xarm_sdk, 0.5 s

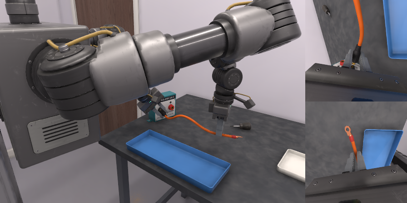R 563 -222 979, 0 1 -100, -90 -44 0, 8. L 540 62 957, 63 -18 -75, -71 26 -66, 20. Base. Camera -48 -610 1378, 57 73 -38, 79 -62 -1
right.set_servo_cartesian([562.9, -222.4, 979.1, -179.9, 0.3, -63.9])
right.set_gripper_position(65)
left.set_servo_cartesian([540.5, 62.5, 956.6, -138.9, 2.5, -108.3])
left.set_gripper_position(157)
base.move(0.0, 0.0, 0.0)

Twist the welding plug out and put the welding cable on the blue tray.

right.set_servo_cartesian([507.6, -231.7, 972.9, -179.8, 0.4, -46.2])
right.set_gripper_position(56)
left.set_servo_cartesian([486.2, 44.9, 965.0, -159.2, 2.7, -120.3])
left.set_gripper_position(0)
